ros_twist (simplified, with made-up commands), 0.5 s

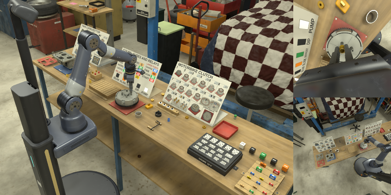R 507 -29 131, 0 0 -100, -71 -70 0, 18. Base. Camera -565 -1216 1099, 60 58 -55, 70 -72 0

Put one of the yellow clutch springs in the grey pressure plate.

twist: {linear: {x: 0.003, y: -0.001, z: -0.009}, angular: {x: 0.02, y: 0.03, z: 0.02}}
gripper: {position: 0.000}
cmd_vel: {linear: {x: 0.000, y: 0.000}, angular: {z: 0.000}}
